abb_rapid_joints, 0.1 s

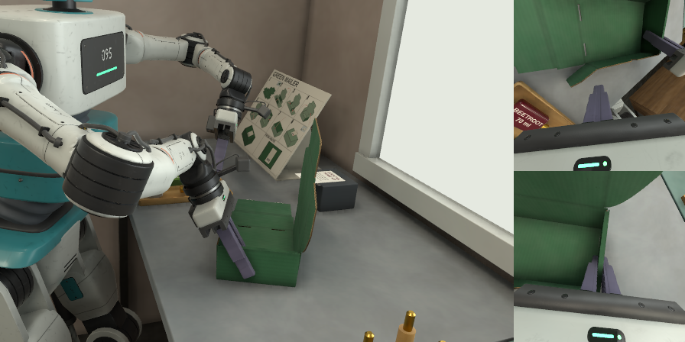R joints 78 34 -103 121 40 -79 93, 458 -101 30, 50 3 -87, 4 -100 -1, 9. L joints 79 65 -90 124 102 -63 58, 343 140 97, -8 -49 -87, 9 -87 48, 0. Torso joints 356. Base. Camera 515 -913 536, -6 93 -35, 99 10 8
T_ROB_R: MoveAbsJ [77.6,34.5,-102.7,120.9,40.4,-78.5,93.3], vmax, fine, tool0;
T_ROB_R: g_MoveTo 8.8;
T_ROB_L: MoveAbsJ [79.5,64.6,-90.0,123.9,101.9,-62.8,57.7], vmax, fine, tool0;
T_ROB_L: g_MoveTo 0.0;
Set_torso [355.8];
Set_base [0.0,0.0,0.0];

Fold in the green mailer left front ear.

T_ROB_R: MoveAbsJ [76.7,34.3,-103.3,120.3,39.2,-77.8,93.7], vmax, fine, tool0;
T_ROB_R: g_MoveTo 0.2;
T_ROB_L: MoveAbsJ [75.6,64.8,-92.7,120.9,100.5,-60.5,53.7], vmax, fine, tool0;
T_ROB_L: g_MoveTo 0.1;
